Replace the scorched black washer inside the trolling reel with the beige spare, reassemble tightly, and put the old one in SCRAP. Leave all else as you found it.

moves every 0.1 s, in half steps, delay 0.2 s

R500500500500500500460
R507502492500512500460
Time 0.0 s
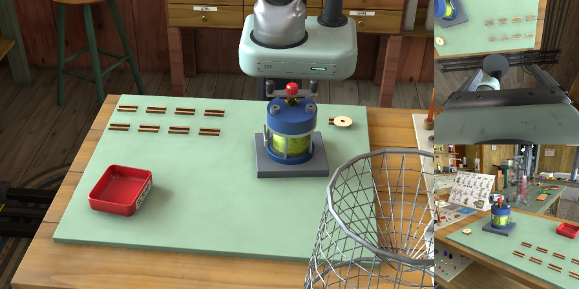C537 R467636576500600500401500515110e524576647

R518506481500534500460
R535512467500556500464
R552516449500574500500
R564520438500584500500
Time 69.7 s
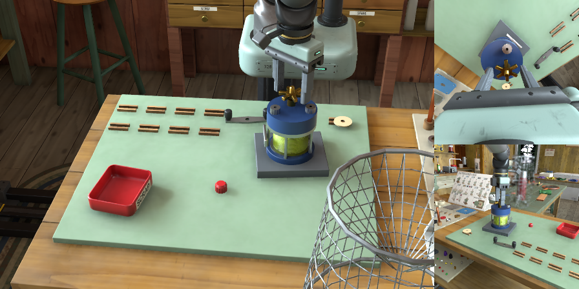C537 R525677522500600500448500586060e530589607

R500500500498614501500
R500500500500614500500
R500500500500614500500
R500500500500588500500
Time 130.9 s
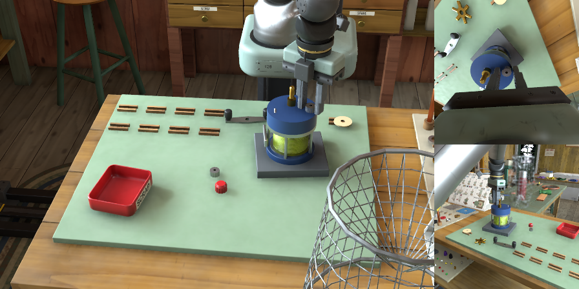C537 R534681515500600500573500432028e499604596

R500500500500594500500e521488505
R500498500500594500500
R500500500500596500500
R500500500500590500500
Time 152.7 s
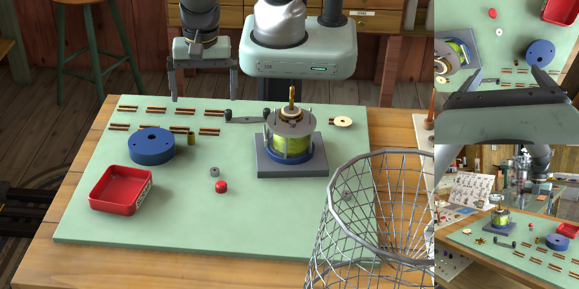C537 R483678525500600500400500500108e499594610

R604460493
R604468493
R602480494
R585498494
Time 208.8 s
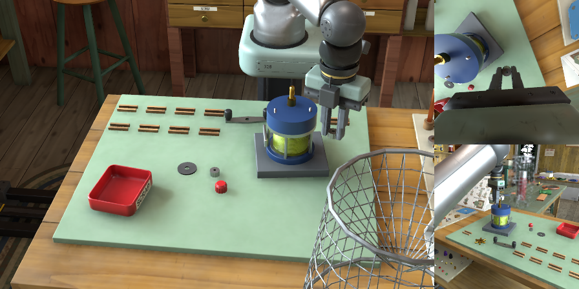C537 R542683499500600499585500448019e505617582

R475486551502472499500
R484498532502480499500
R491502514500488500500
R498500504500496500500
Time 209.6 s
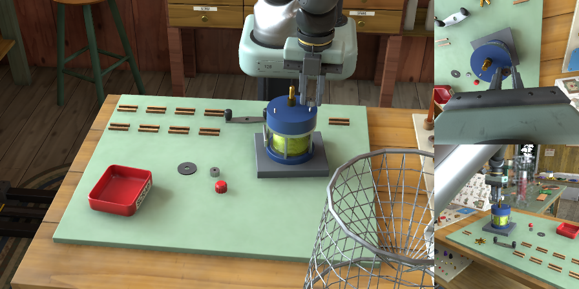C537 R534677515500600500597500476019e495606596

R499514498500480500500
R500514500
R500512500
R500508500
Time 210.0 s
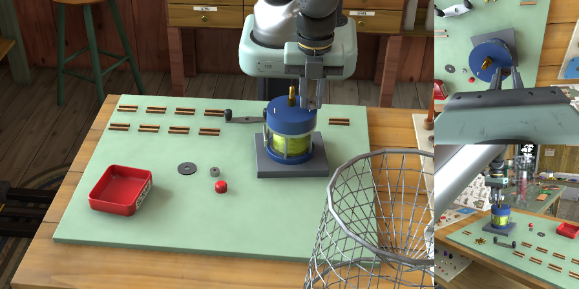C537 R534680515500600500599500490019e494608595

R500504500
hold
hold
R500504500500544500490e507496502
R500504500500586500500
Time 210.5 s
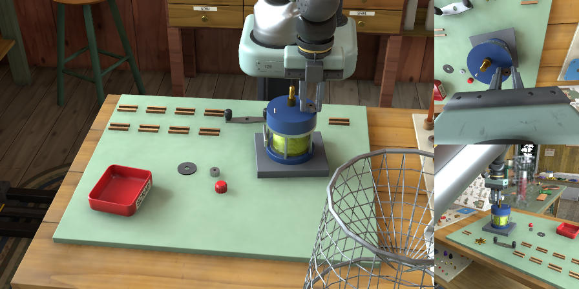C537 R534681515500600500599500490019e494608595

R500504500500602500500
R500504500500604500500
R500504500500604500500
R500502500500604500500
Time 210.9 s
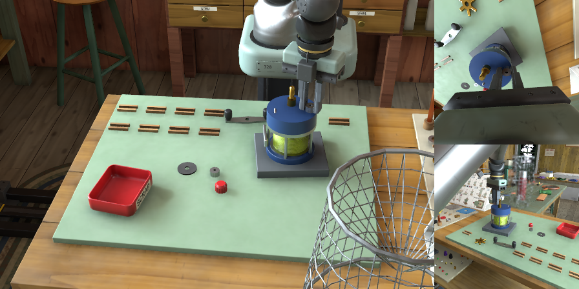C537 R534681515500600500582500443019e497605596

R500502500500604500500
R500502500500604500500e524486505
R502502499500604500500
R502502499500602500500
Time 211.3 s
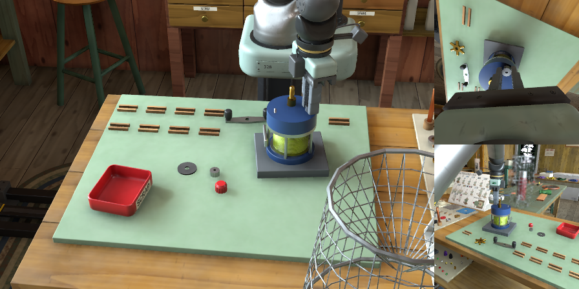C537 R534681515500600500518500402019e504601598

R502502499500602500500
R502502499500602500500
R500502497500604500500
R500502497500604500500
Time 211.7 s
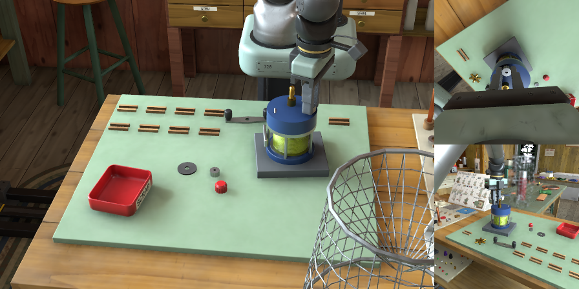C537 R534681515500600500443500418019e510598598

R500502497498602501500e520492503
R500502497498602501500
R500502497498602501500
R500502497498602501500
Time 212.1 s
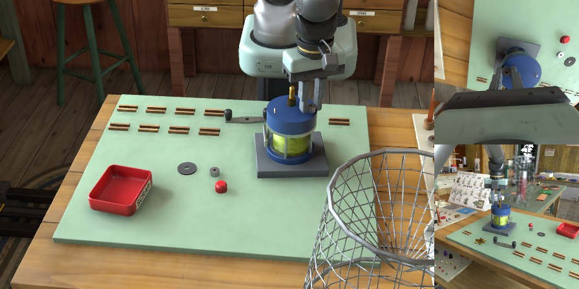C537 R534681515500600500402500482019e515596599

R499502498498602501500
R499502498498602501500
R499502498498602501500
R499502498500602500500
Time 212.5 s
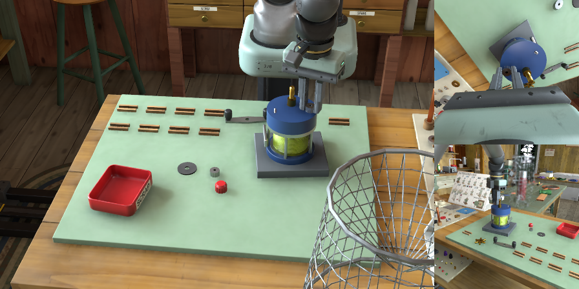C537 R534681515500600500418500557019e521594600

R499502498500604500500
R499502498500604500500
R499502498500602500500e516500501
R499502498500602500500
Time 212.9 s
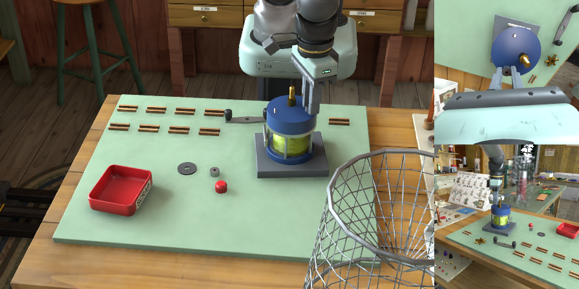C537 R534681515500600500482500598019e526594600

R499502498500602500500
R499502498500594500500
R500500500500560500500
hold
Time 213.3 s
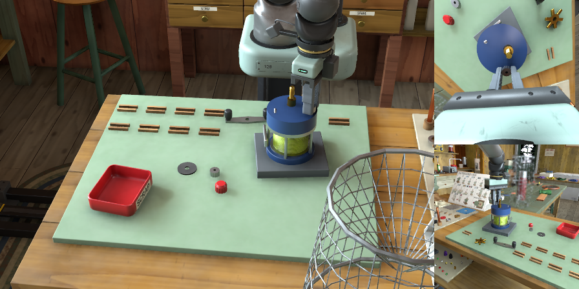C537 R534681515500600500556500583019e531594600

hold
hold
R500502500500500500510
R500502500500500500509
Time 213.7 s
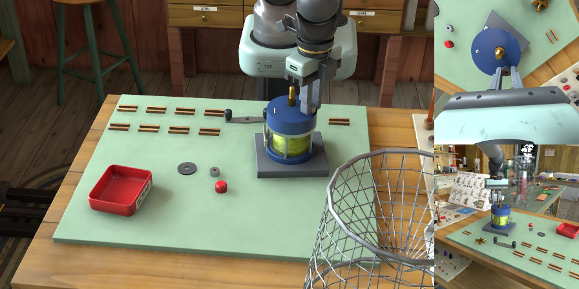C537 R534681515500600500576500565019e532593601

hold
hold
R500500500500474500500
R500500500500430500500
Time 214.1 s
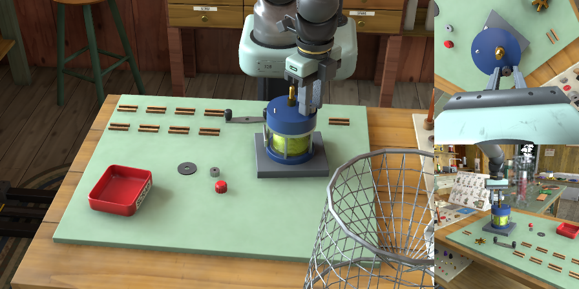C537 R534682515500600500576500565028e532594600

R498498501500402500500
R498500501500394500500
R500500500500392500500
R500500500500390500500e472504499
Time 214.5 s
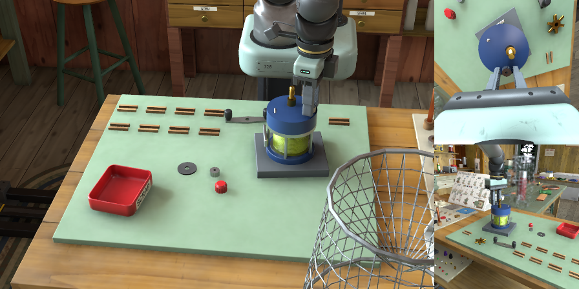C537 R534681515500600500531500595028e530593601

R500500500500390500500
R500500500500392500500
R500500500500392500500
R500500500500390500500
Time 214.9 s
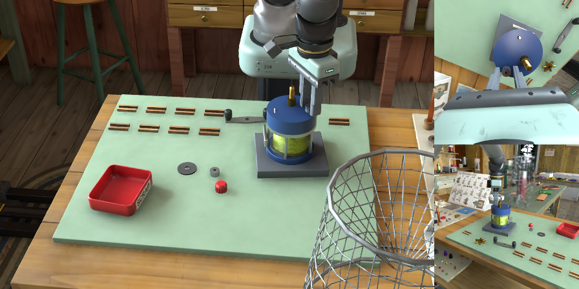C537 R534681515500600500450500587028e524594600

R500500500500390500500
R500500500500392500500e470506497
R500500500500392500500
R500500500500392500500
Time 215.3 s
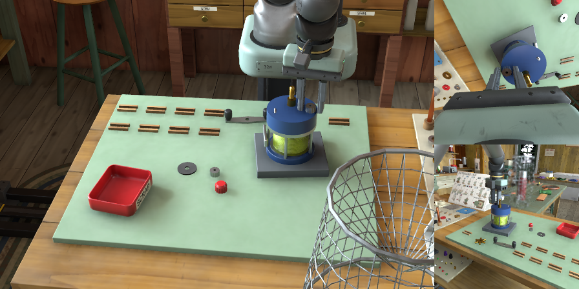C537 R534681515500600500402500521028e519595600

R500500500498390501500
R500502500500390500500
R500502500501392502500e468514494
R500500500500392500500
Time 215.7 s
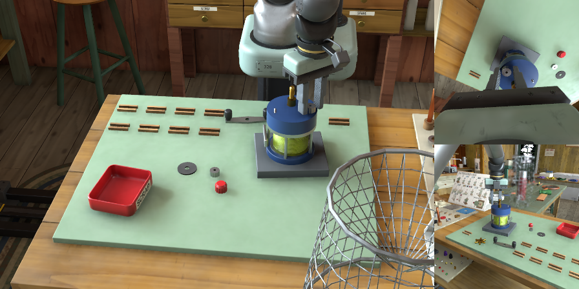C537 R534681515500600500419500442028e513596599

R498500501500390500500
R500500500500390500500
R500500500500392500500
R500500500500392500500
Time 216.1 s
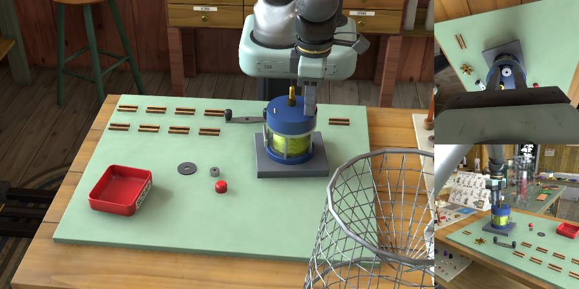C537 R534681515500600500488500401028e507599598

R500502500500390500500e467520492
R500500500500392500500
R500500500500392500500
R502500499500390500500
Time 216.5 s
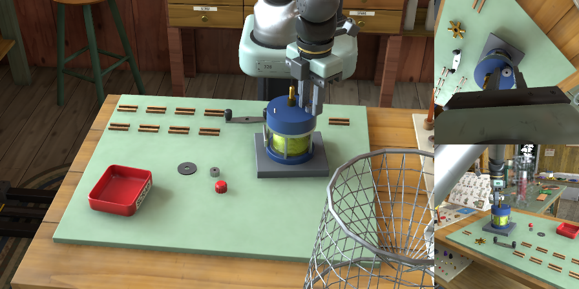C537 R533681515500600500565500424028e500603597

R500500500500416500500e474522492
R498500501500460500500
hold
hold
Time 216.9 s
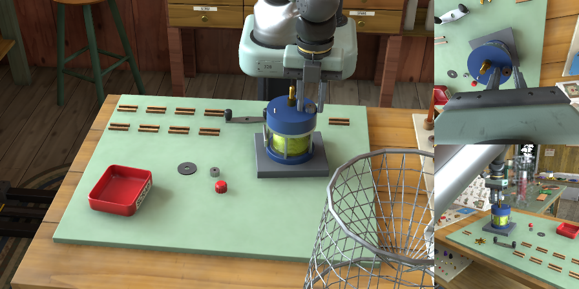C537 R534681515500600500599500483028e494608595

R502500499500502500472
hold
hold
hold
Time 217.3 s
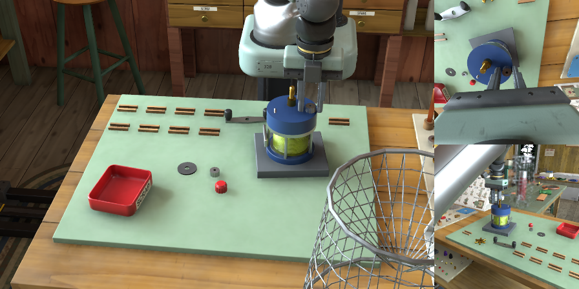C537 R534681515500600500599500484019e494608595

R500500500500508500500
R500502500500546500500
R500502500500586500500
R500502500500604500500
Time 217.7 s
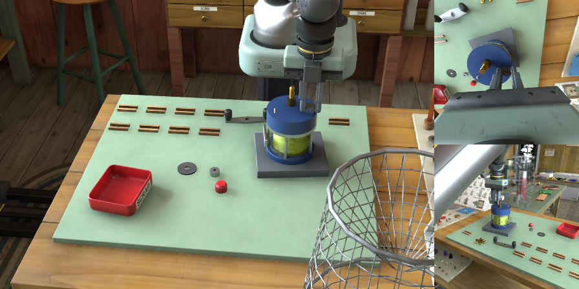C537 R534681515500600500597500477018e494608595

R500502500500610500500
R500502500500610500500
R500502500500610500500e526482508
R500502500500608500500
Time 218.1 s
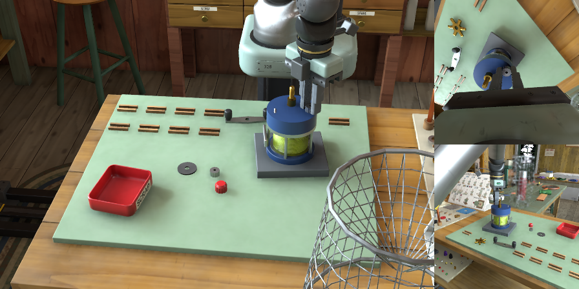C537 R534681515500600500543500410018e502602597

R500500500500608500500
R500500500500610500500
R500502500500610500500
R500500500500608500500
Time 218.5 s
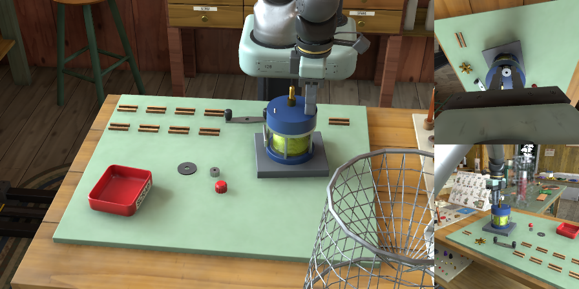C537 R534681515500600500472500404018e507599598

R500500500500608500500e524492505
R500500500500610500500
R500500500500610500500
R500500500500608500500
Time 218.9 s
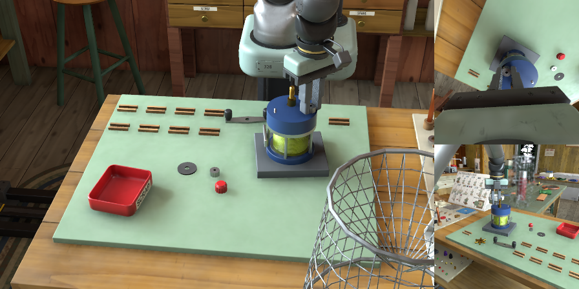C537 R534681515500600500406500466018e514596599

R500500500500608500500
R500500500500610500500
R500500500500610500500
R500500500500608500500e518496501
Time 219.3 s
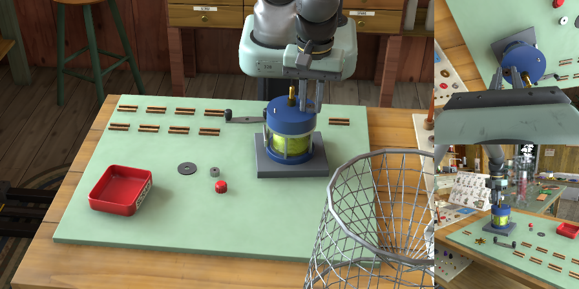C537 R534681515500600500407500537018e519595600

R500500500500608500500
R500500500500610500500
R500500500500610500500
R500500500500608500500
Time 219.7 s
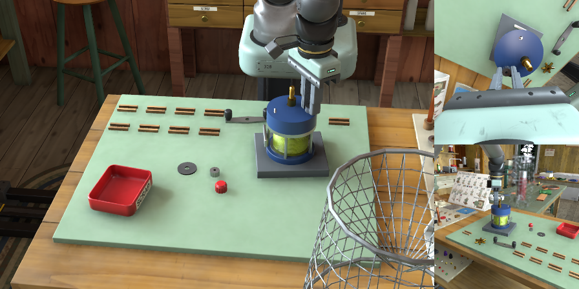C537 R534681515500600500465500594018e524594600

R500500500500610500500
R500500500500610500500
R500500500500602500500
R500500500500562500500
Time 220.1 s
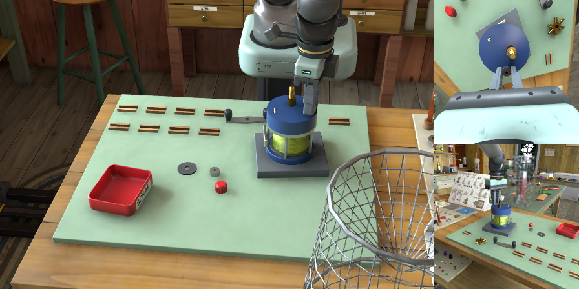C537 R534681515500600500546500589018e530594600

R500500500500520500500
hold
hold
R500500500500500500510
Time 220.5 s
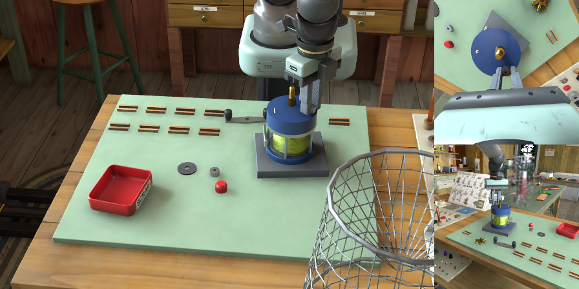C537 R534682515500600500576500565018e533594600

R500500500500500500509
hold
hold
R500500500500476500500
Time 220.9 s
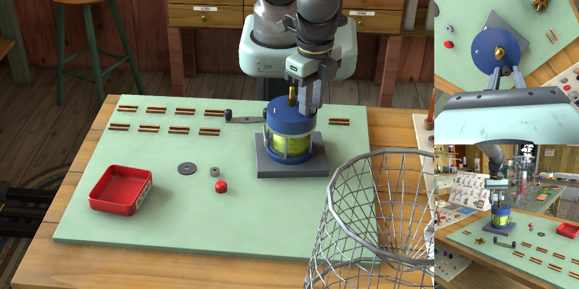C537 R534681515500600500576500565027e533594600

R500500500500432500500e478500501
R500500500500402500500
R498500501500392500500
R500500500500390500500
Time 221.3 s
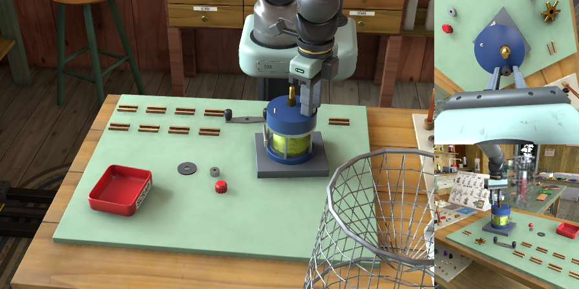C537 R534681515500600500541500591027e529594600

R500500500500390500500
R500502500500392500500
R500500500500392500500
R500500500500392500500
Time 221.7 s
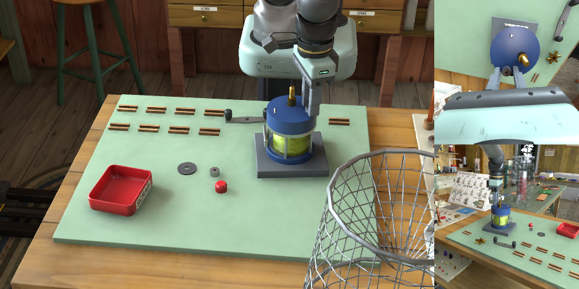C537 R534682515500600500470500595027e526594600

R500500500500390500500e470506497
R500500500501390502500
R500500500501392502500
R501500502500392500500
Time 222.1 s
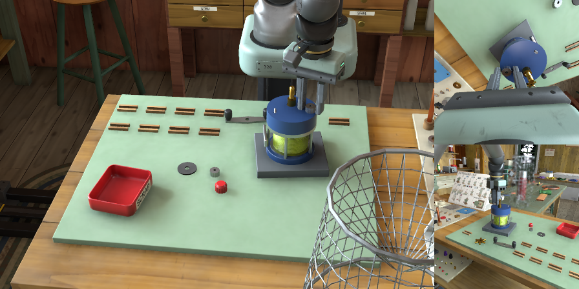C537 R534682515500600500409500542027e521595600

R500500500500390500500
R500500500500390500500
R500502500500392500500e465512493
R498502501500392500500
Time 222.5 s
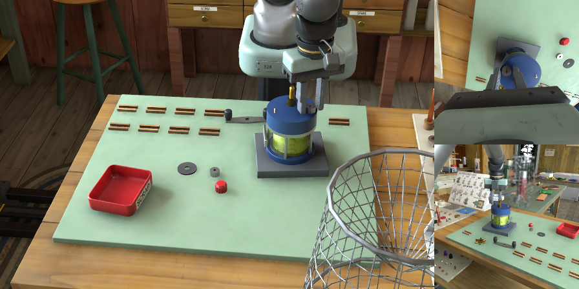C537 R534681515500600500408500461027e515596600

R500500500500390500500
R502500499501390502500
R500500500501392502500
R500500500500392500500
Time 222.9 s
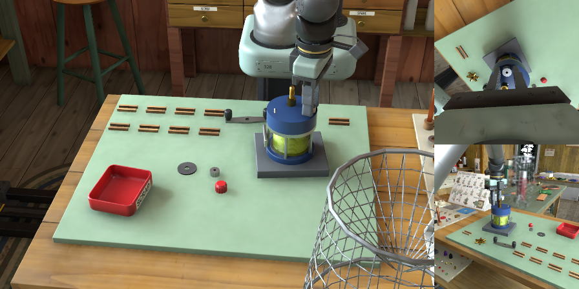C537 R534682515500600500467500405027e508598599

R500500500500392500500
R500502500500392500500e464522492
R500500500500390500500
R498500501500390500500
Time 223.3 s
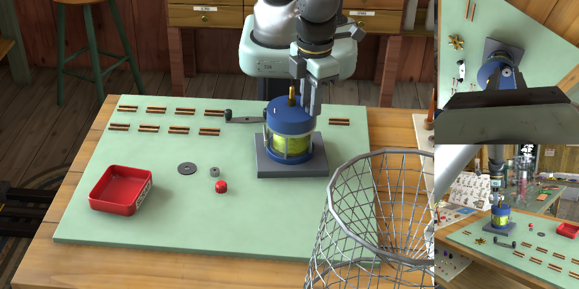C537 R534682515500600500556500417027e500603597

R500500500500392500500
R500500500500416500500
R500500500500460500500
hold
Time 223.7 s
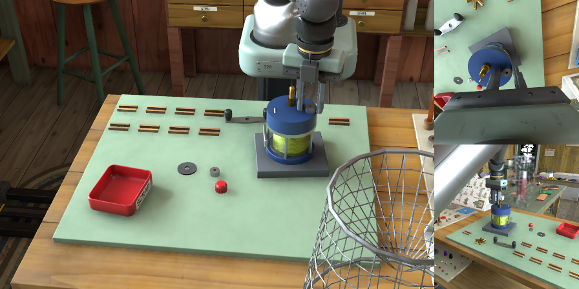C537 R534682515500600500596500473027e495606595

hold
hold
R500500500500500500472
hold
hold
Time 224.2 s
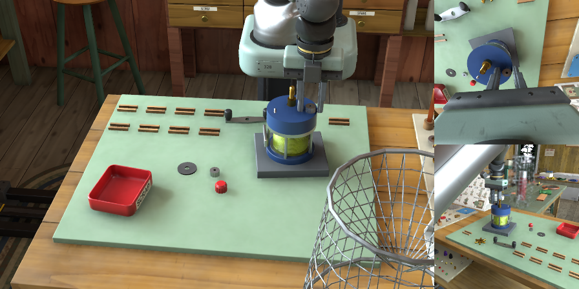C537 R534681515500600500599500483027e494607595

hold
R500500500500526500500
R500500500500570500500
R500500500500598500500e524482505
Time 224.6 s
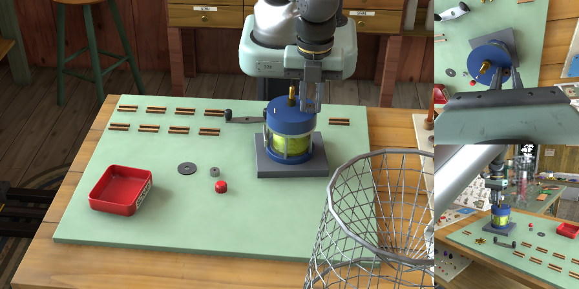C537 R534681515500600500598500481018e494607595

R500500500500608500500
R500500500500610500500
R500500500500608500500
R500500500500608500500
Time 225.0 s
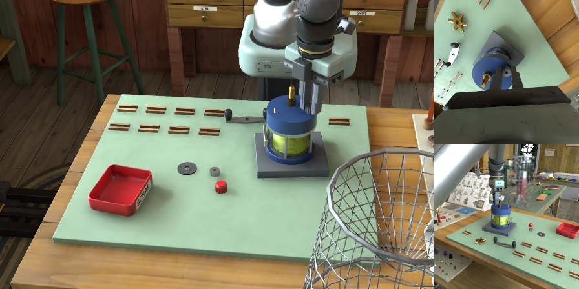C537 R534682515500600500559500420018e499604596

R500500500500610500500
R498500501500610500500
R498500501500608500500e522488506
R498500501500608500500
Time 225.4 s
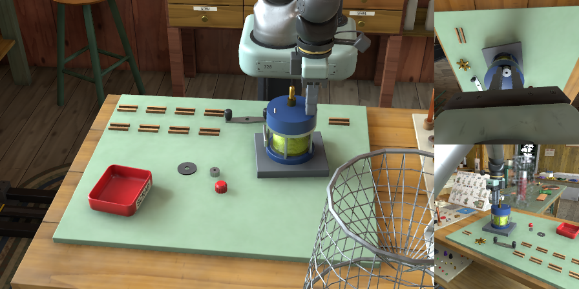C537 R534682515500600500481500402018e507600598

R498500501500608500500
R498500501500608500500
R498500501500610500500
R498500501500610500500
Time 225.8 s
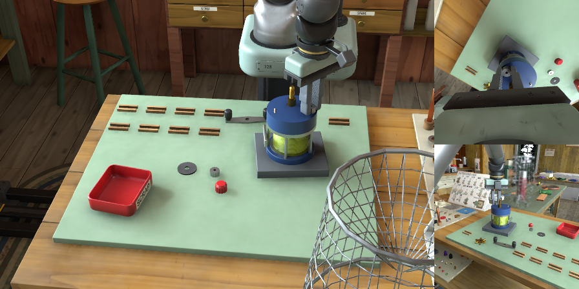C537 R534682515500600500415500448018e512597599

R498500501500610500500
R501500502500608500500
R501500502500608500500e520496503
R501500502500608500500
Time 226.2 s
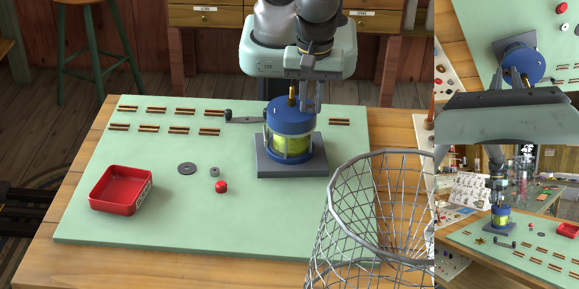C537 R534682515500600500404500529018e519595600

R501500502500608500500
R501500502500610500500
R501500502500610500500
R501500502500608500500
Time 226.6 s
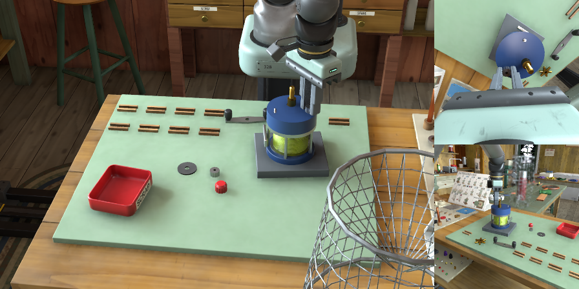C537 R533682515500600500466500594018e525594600

R500500500500608500500
R500500500500608500500
R500500500500608500500e517498500
R502500499500584500500
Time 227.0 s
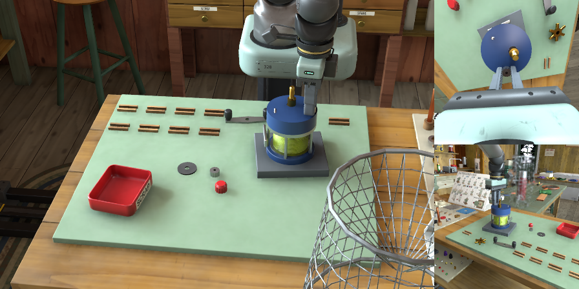C537 R533682515500600500546500589018e531594600

R502500499500540500500
hold
hold
R500500500500500500510
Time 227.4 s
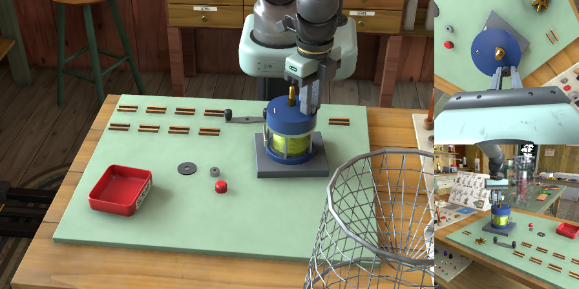C537 R534682515500600500577500564018e532593600

hold
hold
hold
R500500500500492500500
R500500500500452500500
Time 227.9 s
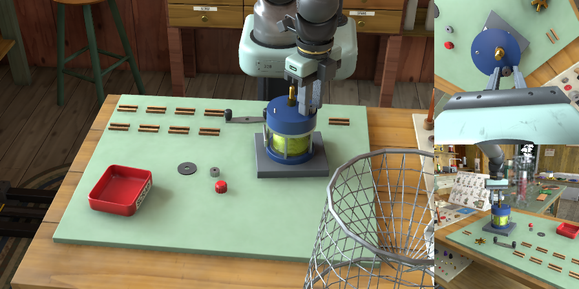C537 R534682515500600500577500564028e532593600

R500500500500410500500
R500500500500392500500
R500502500500390500500
R500502500500388500500
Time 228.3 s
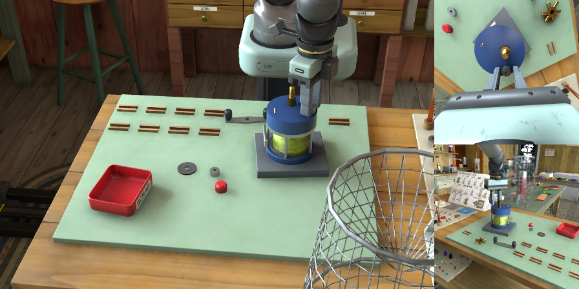C537 R534682515500600500540500592028e529593600

R500500500500388500500
R500498500500388500500e472504499
R500500500500388500500
R500500500500390500500
